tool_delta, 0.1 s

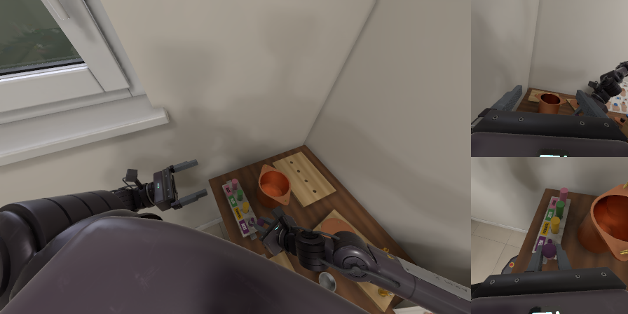R 87 582 148, -44 76 48, 73 0 68, 24. L -113 412 238, 92 -4 38, 38 -11 -92, 110. Base. Camera 698, 0 80 60, 100 0 0

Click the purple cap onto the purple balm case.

R515501516500500500490 L500499500 B500500500
